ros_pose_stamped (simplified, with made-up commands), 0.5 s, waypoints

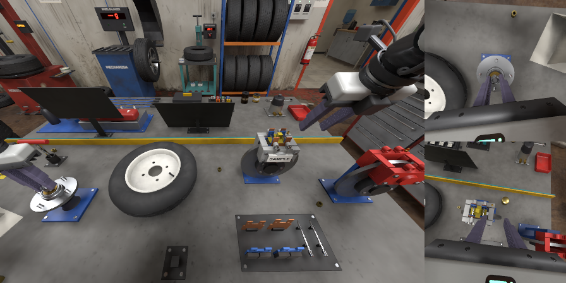R 479 -291 1129, 43 0 -91, 1 -100 0, 50. L 397 554 942, 0 -1 -100, -21 98 -1, 23. Base. Head 0 43. Camera 153 0 1370, 73 0 -68, 0 -100 0
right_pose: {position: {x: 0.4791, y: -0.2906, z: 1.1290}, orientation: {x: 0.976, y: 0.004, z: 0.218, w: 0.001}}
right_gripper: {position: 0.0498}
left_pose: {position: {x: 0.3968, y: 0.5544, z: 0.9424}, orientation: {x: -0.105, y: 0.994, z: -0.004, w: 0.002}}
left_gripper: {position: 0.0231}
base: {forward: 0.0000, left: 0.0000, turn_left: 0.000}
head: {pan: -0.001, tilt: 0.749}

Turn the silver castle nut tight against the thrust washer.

right_pose: {position: {x: 0.4788, y: -0.2906, z: 1.1292}, orientation: {x: 0.976, y: 0.004, z: 0.218, w: 0.001}}
left_gripper: {position: 0.0341}
base: {forward: -0.0001, left: 0.0000, turn_left: 0.000}
